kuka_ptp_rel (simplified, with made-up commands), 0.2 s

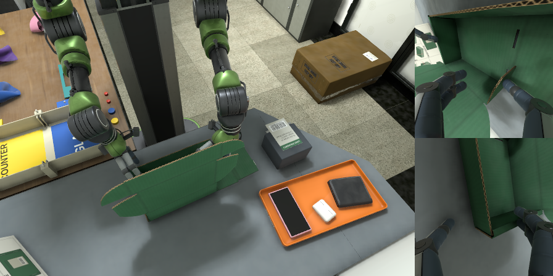R joints -2 -11 98 13 -97 -8, 426 -145 59, 47 30 -83, 87 1 49, 107, tips 0 -61 145, 12 60 147, -12 66 145. L joints -10 -2 89 -1 -74 -68, 505 64 79, 30 -65 -70, -1 73 -68, 64, tips 0 43 146, 12 -38 147, -12 -38 146. Torso joints 823. Base. Camera 861 -61 821, -52 18 -84, 34 94 0

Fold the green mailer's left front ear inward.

R: GRIP(92.6)
R: SET_middle({middle_x 0.0, middle_y -1.6, middle_z 0.0})
L: PTP_REL {A1 -2.49, A2 1.05, A3 -0.93, A4 -0.05, A5 0.48, A6 1.94}
L: GRIP(63.1)
